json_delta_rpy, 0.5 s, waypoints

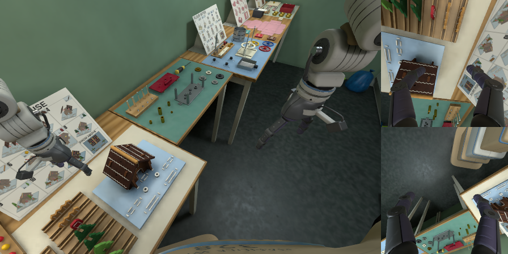R 294 -331 312, 0 0 -100, -11 99 0, 123, tips 0 -70 146, 0 70 147. L 430 275 181, 6 1 -100, 51 86 4, 86, tips 0 54 146, 0 -48 147. Base. Camera 91 -20 674, 63 -17 -76, -26 -97 0

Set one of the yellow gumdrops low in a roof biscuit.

{"right": {"position": {"x": -0.1, "y": 0.7, "z": 0.0}, "rotation": {"roll": 0.0, "pitch": -0.4, "yaw": 0.0}, "grip": 0.97, "thumb": {"thumb_x": 0.0, "thumb_y": 0.4, "thumb_z": 0.0}}, "left": {"position": {"x": -34.0, "y": 134.4, "z": -30.9}, "rotation": {"roll": -1.9, "pitch": -3.6, "yaw": 21.1}, "grip": 0.39, "thumb": {"thumb_x": 0.0, "thumb_y": -15.2, "thumb_z": -7.7}, "index": {"index_x": 0.0, "index_y": 23.1, "index_z": -15.9}}, "base": {"forward": 0.4, "left": 0.3, "turn_left": 0.0}}
